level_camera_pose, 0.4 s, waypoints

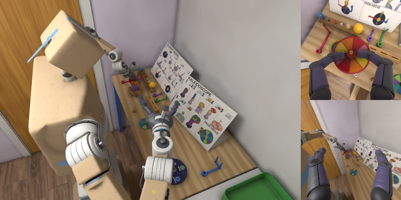R 46 566 574, -2 7 100, 98 21 0, 126, tips 0 -74 146, 0 74 147. L -89 931 1167, 40 80 45, 74 1 -67, 30, tips 0 23 130, 0 -23 130. Base. Camera 1098, 1 70 71, 100 -2 0
R511642394498507600598521500126t500500500i500500500 L478733542540580545574501433030t500500500i500500500 B500500500

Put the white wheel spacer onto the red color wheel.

R511642394498507600598520500126 L477724540537581545577500436030
